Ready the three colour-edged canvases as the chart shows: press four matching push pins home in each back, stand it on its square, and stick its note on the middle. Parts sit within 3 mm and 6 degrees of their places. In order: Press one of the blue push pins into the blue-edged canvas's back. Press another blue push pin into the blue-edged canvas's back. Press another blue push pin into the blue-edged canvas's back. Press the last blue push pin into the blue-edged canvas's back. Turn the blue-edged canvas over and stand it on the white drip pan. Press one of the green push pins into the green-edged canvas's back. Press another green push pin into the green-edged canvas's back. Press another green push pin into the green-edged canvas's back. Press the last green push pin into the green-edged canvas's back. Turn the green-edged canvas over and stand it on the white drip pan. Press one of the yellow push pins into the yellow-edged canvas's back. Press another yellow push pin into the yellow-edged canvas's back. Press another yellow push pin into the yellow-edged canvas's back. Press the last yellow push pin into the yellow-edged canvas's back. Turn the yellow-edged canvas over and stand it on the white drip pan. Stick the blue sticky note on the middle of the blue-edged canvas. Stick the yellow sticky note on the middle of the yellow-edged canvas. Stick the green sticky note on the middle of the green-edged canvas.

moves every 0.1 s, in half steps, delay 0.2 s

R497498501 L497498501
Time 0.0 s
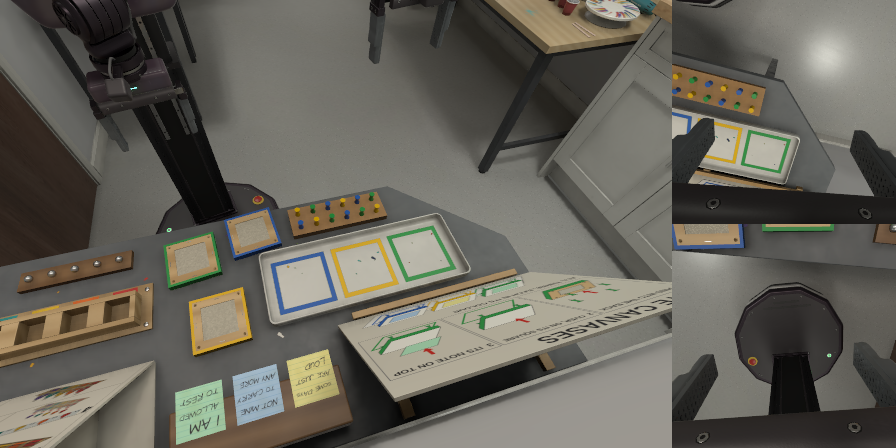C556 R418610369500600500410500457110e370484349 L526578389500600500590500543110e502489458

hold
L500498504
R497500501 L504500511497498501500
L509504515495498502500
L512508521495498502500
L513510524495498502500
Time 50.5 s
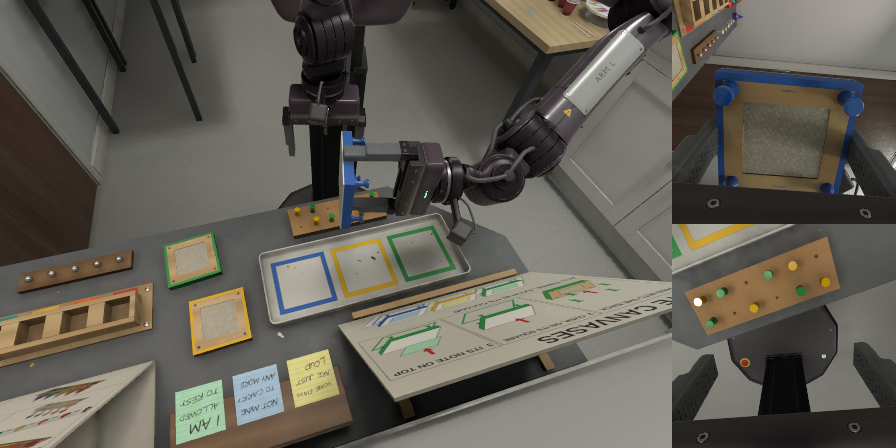C556 R493616368500600500400500498110e447487365 L500594331400500498500400500097e615557388

R490494489500514485500 L492498499
R483492484503520479500
R480490482504524477500
R478490481503526475500e397524504
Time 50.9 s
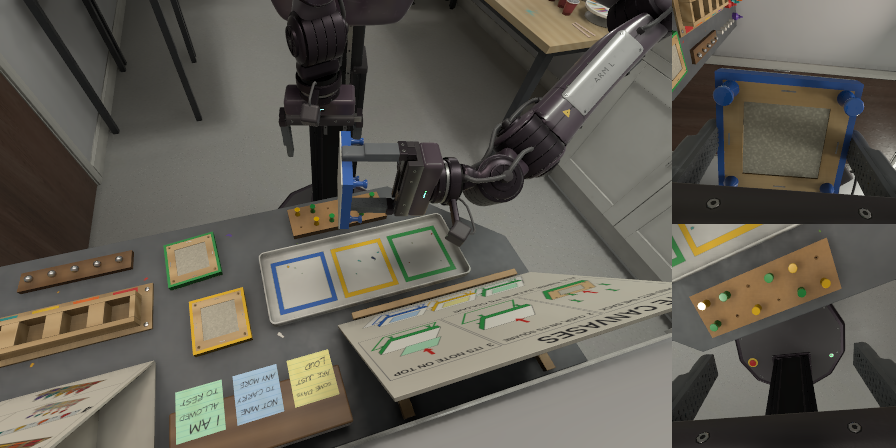C556 R492616367505600500400505504110e441487365 L499594330400500498500400500097e615557387

R480490482505524474500e383540506
R480490482507524475500e381550514
R479490479507524475500e385554525 L497498501
R478490481509524476500e392558534
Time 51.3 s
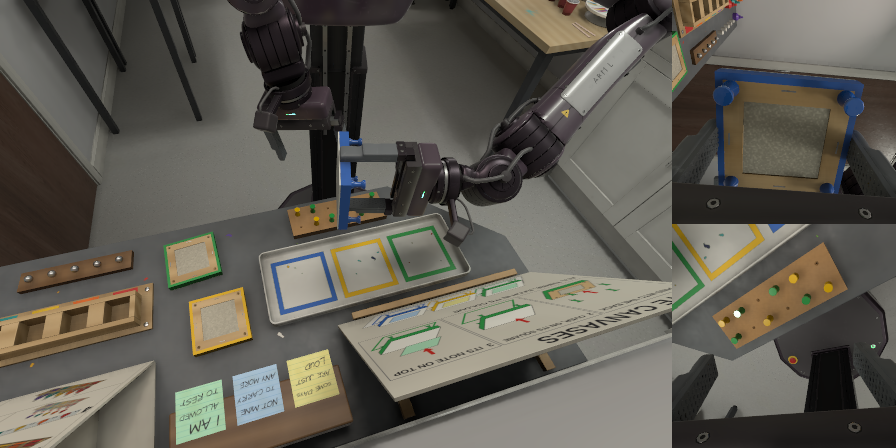C556 R487613362524597501405523522110e418491366 L499594330400500498500400500097e615557387

R479488479512524475500e401562543
R479488479512522475500e412562548
R480486480512522475500e423560553
R480486480513522475500e437560552
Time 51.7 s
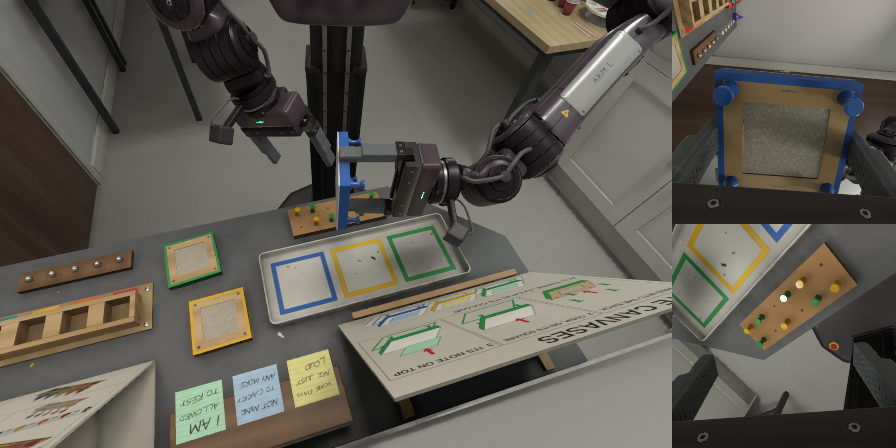C556 R483611357543590501417538541110e394504375 L498594330400500498500400500097e615557387

R481488478515522476500e449558549
R481486478515520476500e459552547
R482486476518520475500e468546541
R484486477518518475500e479538532
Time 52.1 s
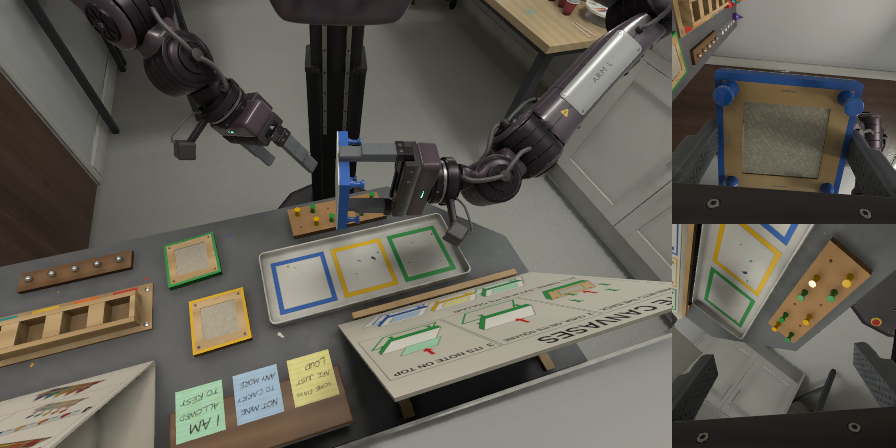C556 R478609352560580501435548558110e379517387 L498594330400500498500400500097e615557387

R484486477518518475500e482534529
R485482475520518476500e487534525
R486482474520516476500e491526516
R487482474521514474500
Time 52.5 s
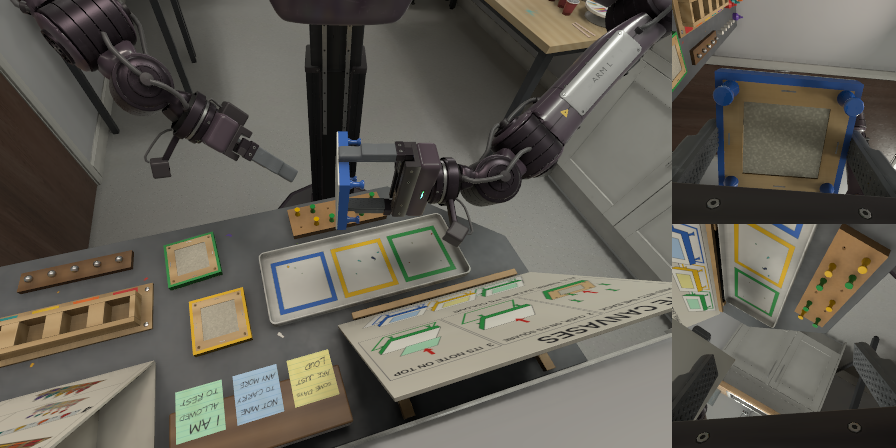C556 R474606347574567501454550573110e373527396 L498594330400500498500400500097e615557387

R490482474522514475500
R494482471522512475500
R501480470522512475500
R511482472524512476500
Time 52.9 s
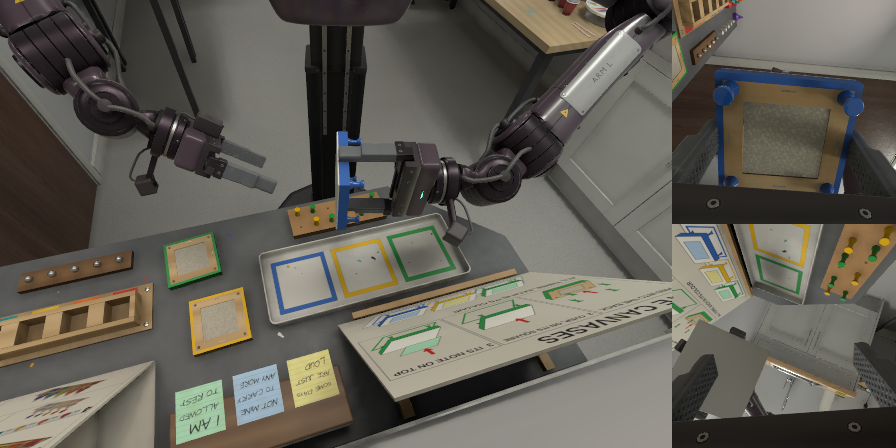C556 R471602341586551502472544586110e372531399 L498594330400500498500400500097e615557387

R520482476524510476500
R528482482522508475500
R533484486522508475500
R533488491525506474500
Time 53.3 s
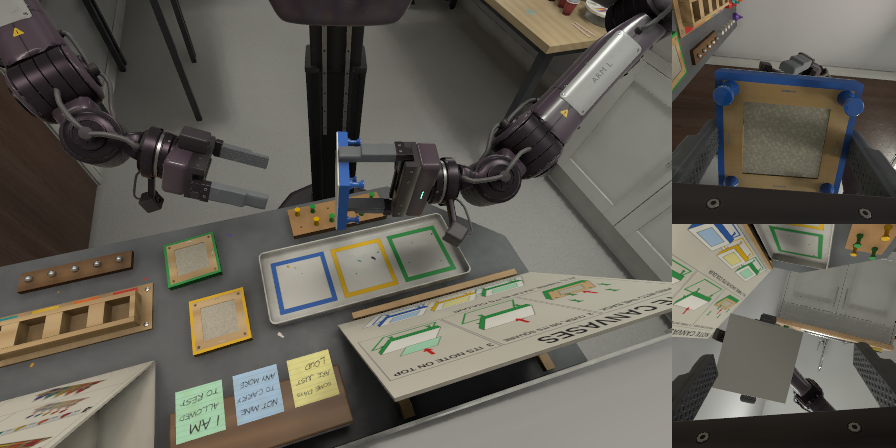C556 R472598334594534502487531594110e373534395 L498594330400500498500400500097e615557387

R534488493527504475500
R534490498524504476500
R533490500521504479500
R524492500518502484500
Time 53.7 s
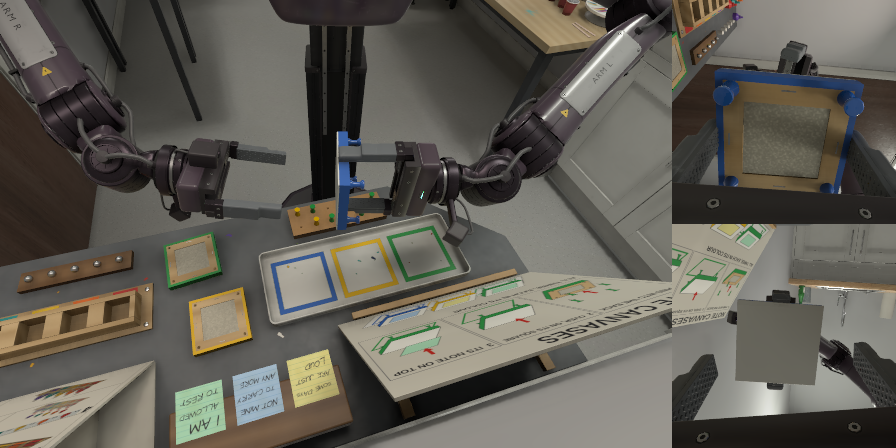C556 R480595331599514502496514599110e376540390 L498594330400500498500400500097e615557387

R517494501512502488500
R508498501505502494500
hold
hold
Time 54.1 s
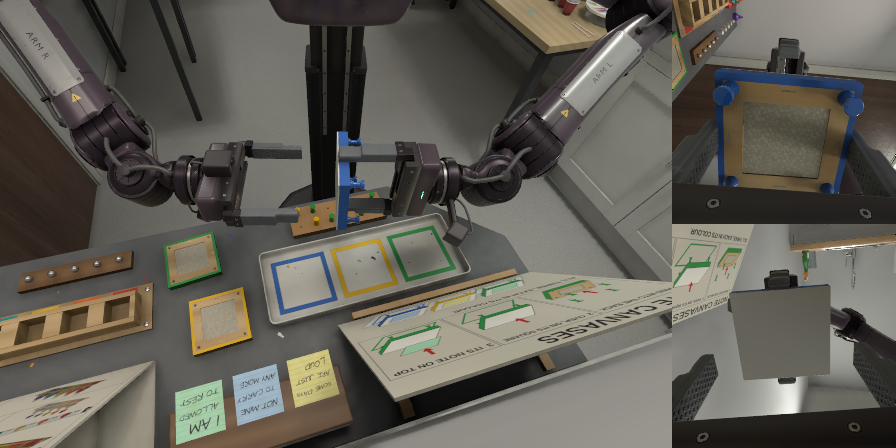C556 R485594330600501502498501600110e379547387 L498594330400500498500400500097e615557387

R501498503500500500500
hold
hold
L504498502
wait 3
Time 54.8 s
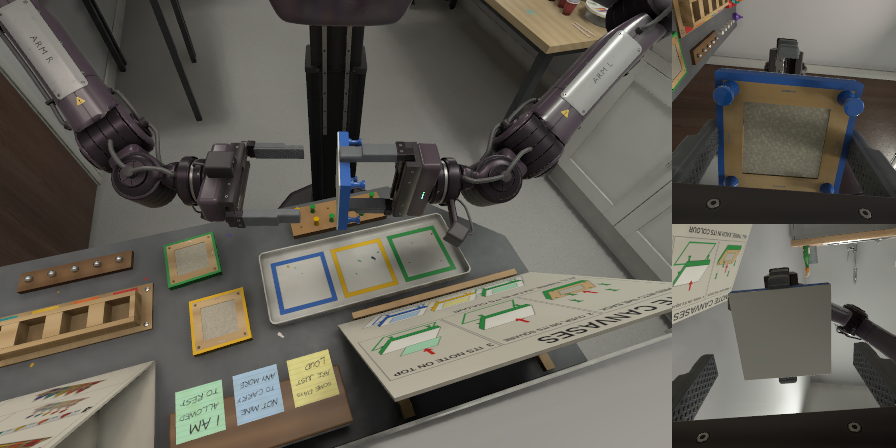C556 R486594330600500501499500600110e379547387 L499594330400500498500400500097e615557387

R511498501501492503500
R521496498500484504500
R530494496502478505500 L501500503
R535494496502474505500
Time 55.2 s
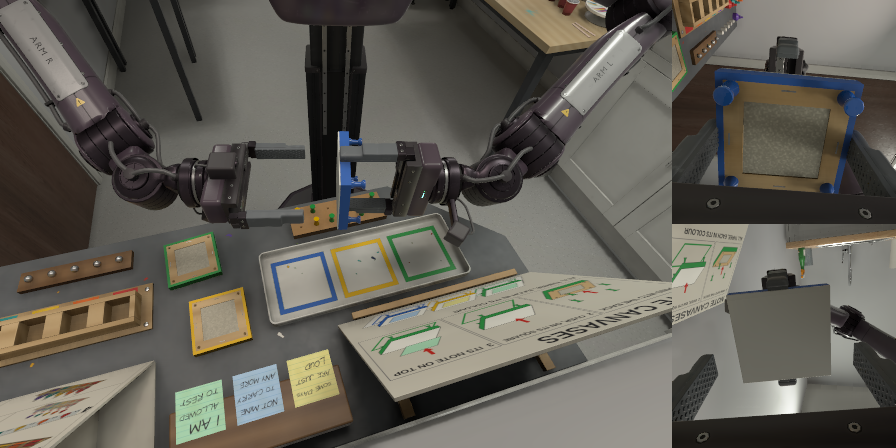C556 R487593330600501506494499600110e380547386 L499593330400500498500400500097e615557387

R537496501502480505500
R539498507500488504500
R535498509499494502500
R528498511
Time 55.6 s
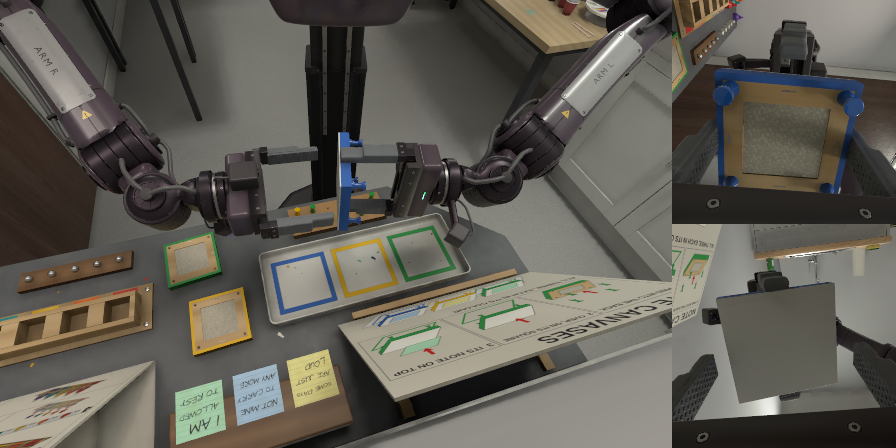C556 R495593329598505521479497598110e386547377 L499594330400500498500400500097e615557387

R516500507
hold
hold
R499498502500500500480
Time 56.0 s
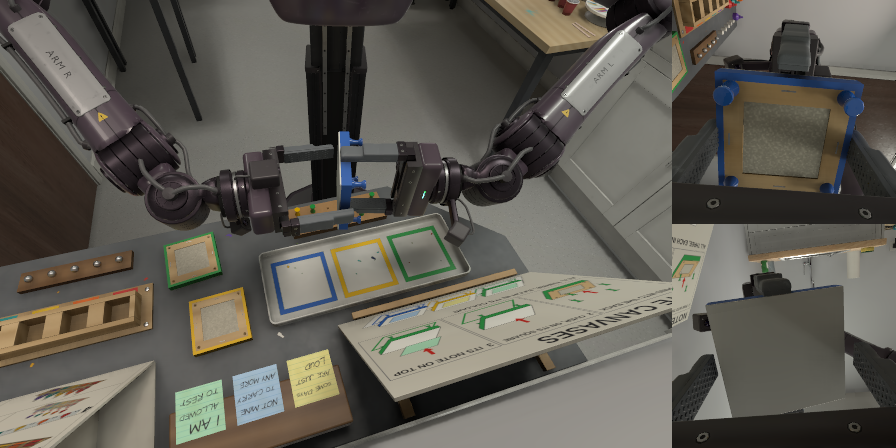C556 R500593330597505523477498597110e389547373 L499594330400500498500400500097e615557388

hold
hold
hold
hold
hold
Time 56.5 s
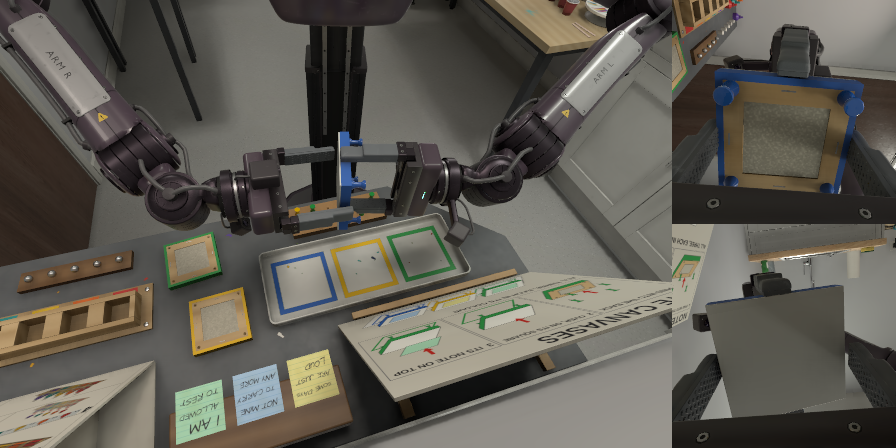C556 R500593330597505523477498597095e389547373 L499594330400500498500400500097e615557388

hold
hold
R499498506500498500519
hold
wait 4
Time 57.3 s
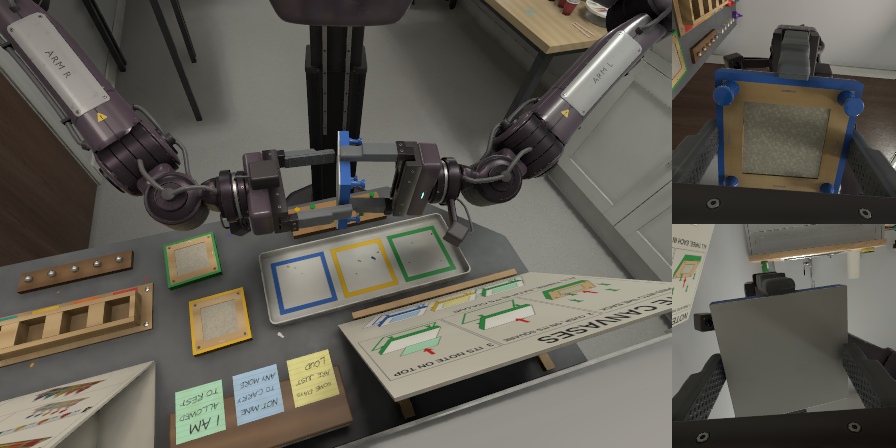C556 R500593330597505523477498597100e389547373 L499594330400500498500400500097e615557387

R499500502
hold
R497500503500504500500
R492498503499512497500
R488498503498518495500
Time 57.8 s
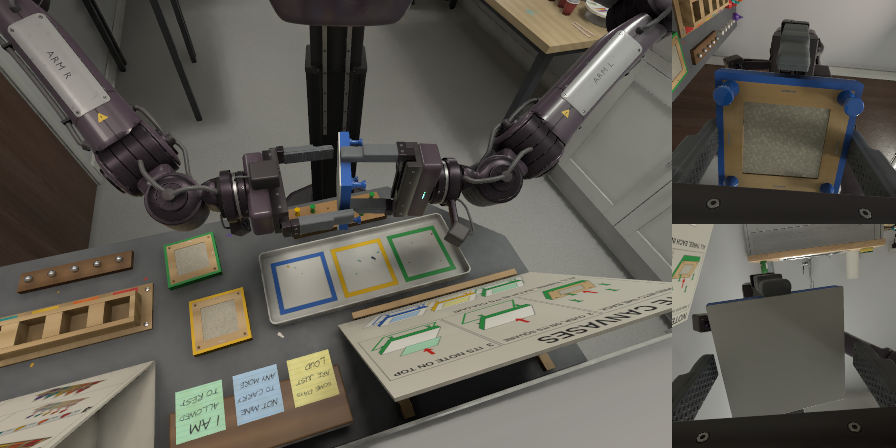C556 R500593330597505523477498597110e389547373 L499594330400500498500400500097e615557388

R483498503499524493500
R488500503498524495500
R498500504497518497500
R513498501499510497500
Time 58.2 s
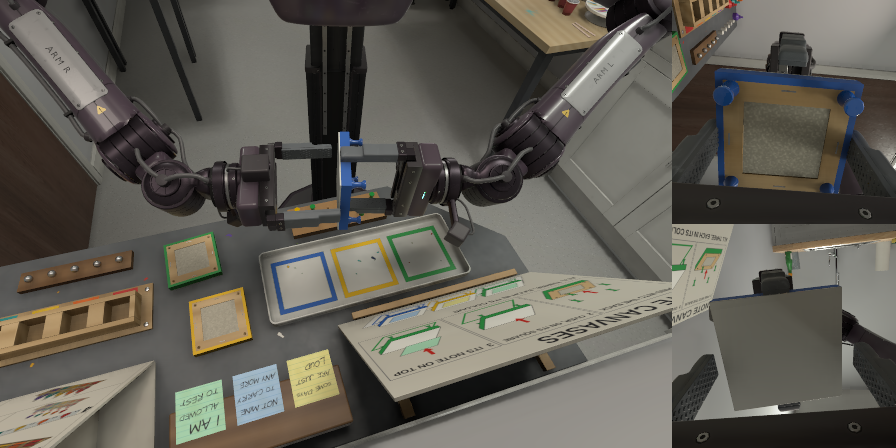C556 R497593330600502508492499600110e385549379 L499594330400500498500400500097e615557388

R523500502
R523500504
hold
R501498503
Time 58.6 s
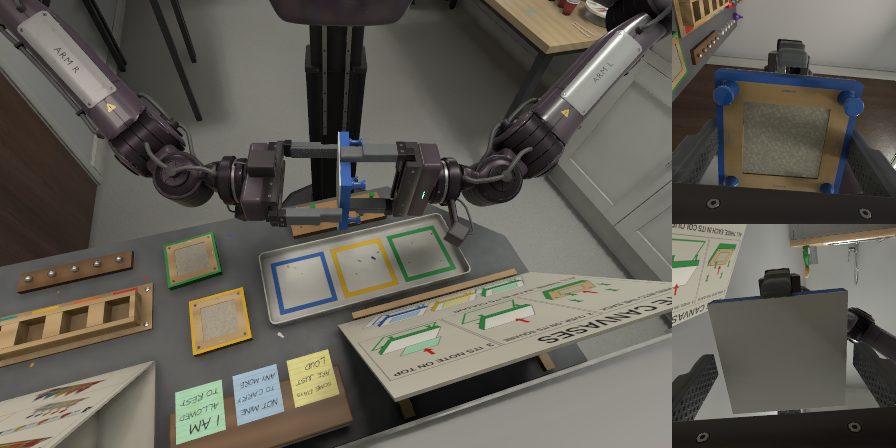C556 R500593330600500502498500600110e384550381 L499594330400500498500400500097e615557387

R499498502498500499480
R499498502
hold
hold
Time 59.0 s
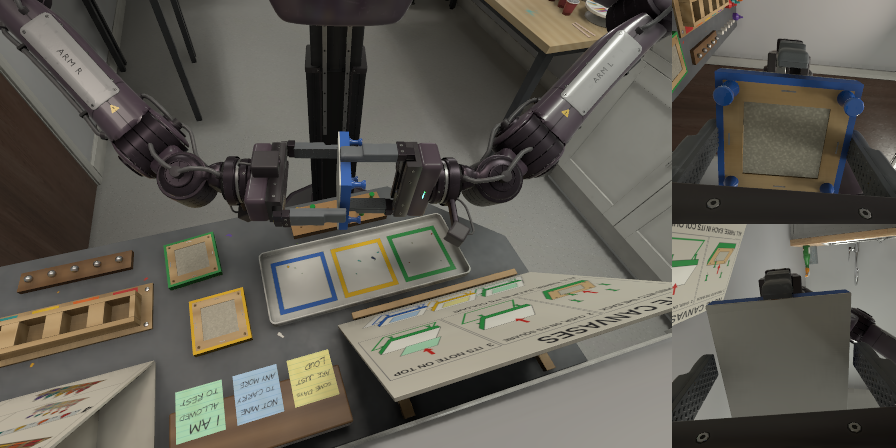C556 R501593330600500502498500600110e384551380 L499594330400500498500400500097e615557388

hold
hold
hold
hold
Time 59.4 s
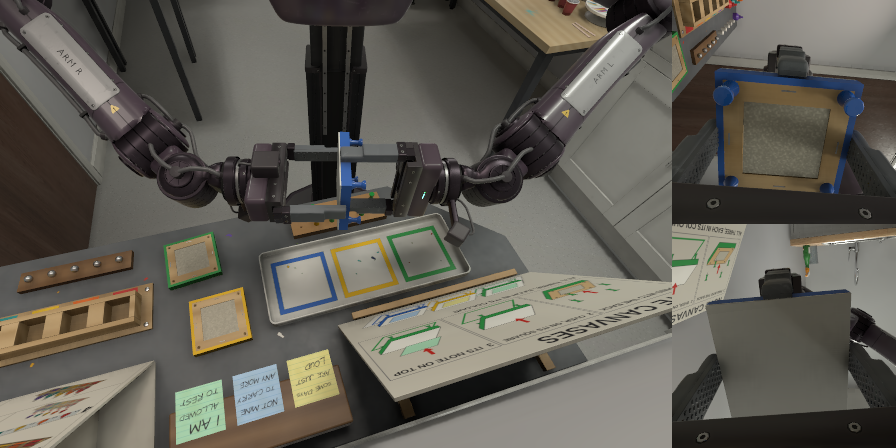C556 R501593330600500502498500600098e384551380 L499594330400500498500400500097e615557387

hold
hold
L499498502500502500513
hold
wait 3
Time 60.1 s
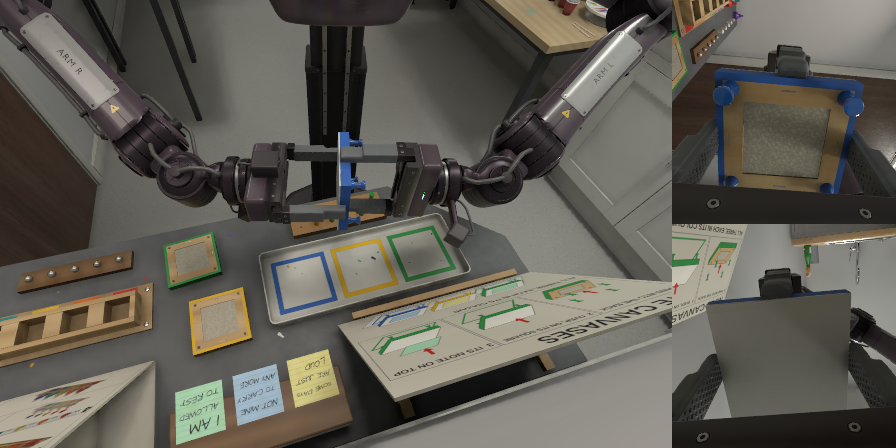C556 R501593330600500501499500600098e384551380 L499594330400500499500400500101e615557387

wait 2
R501498503
L514498502
L540498503
R488500503 L561500506501498498500
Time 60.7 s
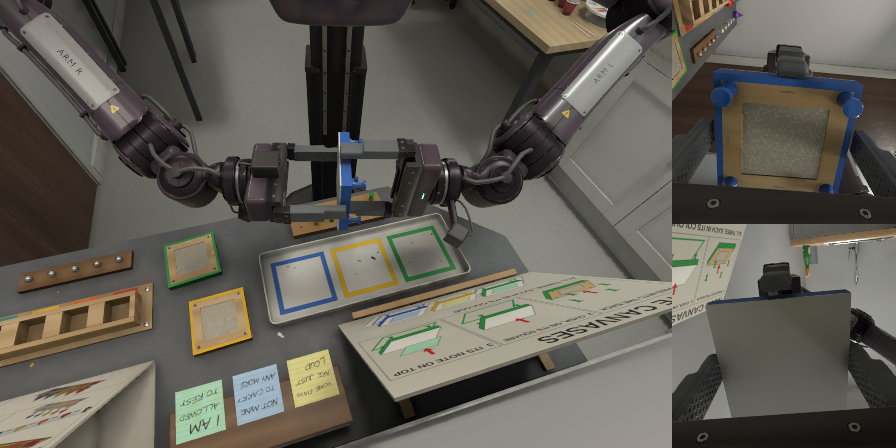C556 R501593330600500502498500600098e384551380 L499594330400500499500400500110e615557387

R464502501501500503500 L571502508503500493500
R461510498499500513500 L562506509507500484500
R477522494494500523500 L542510508512500475500
R491534491492500532500e506462481 L529514509513498471500
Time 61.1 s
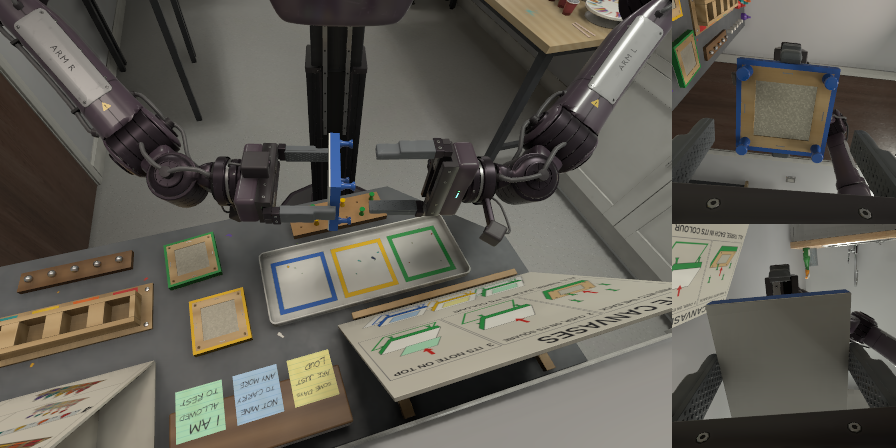C556 R496594330600502502498500600098e383550382 L513594330400505498495400498110e620553393

R495538491493498534500e511462476 L529516509514498469500
R494538493494498537500e512470479 L530516511515498467500
R494538495494498537500e510470483 L530514511515496467500
R494536495492498536500 L529516513514494469500
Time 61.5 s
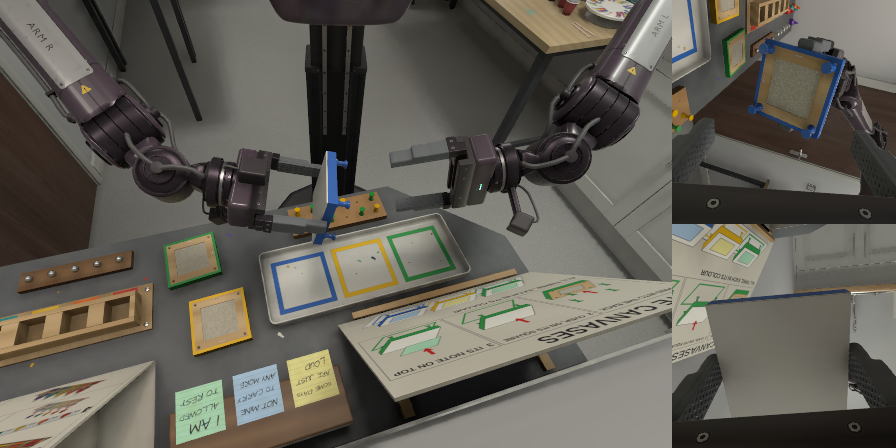C556 R494602328597526502497504600098e383542380 L520598332404527498473404487110e623545397

R492536494492498536500 L529518513512494468500
R494536495493496534500 L529516513512494468500
R492536494495496535500 L529516513512494468500
R490536493494498537500 L529516513512492468500
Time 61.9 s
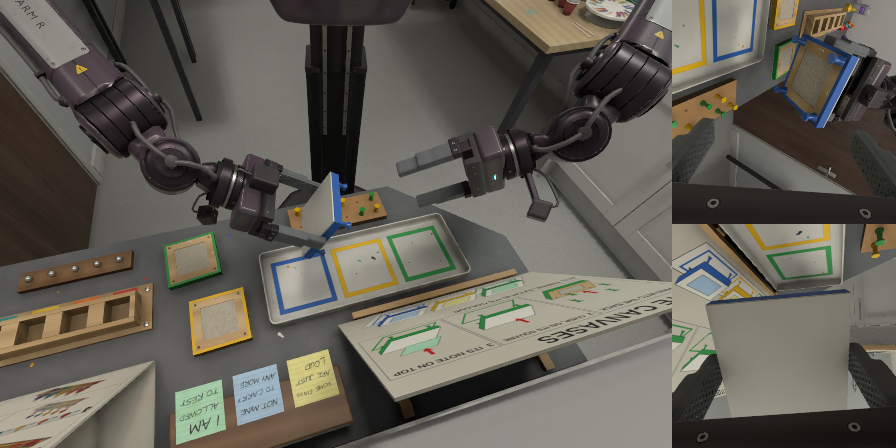C556 R492610326586551501494508600098e385536376 L527601334413550498452416476110e625540399

R491536491494496537500 L531516514512492468500
R492536494495496535500 L530516516512490468500
R490534493495496535500 L528516515510490467500
R489532495495496535500 L529516513510490467500
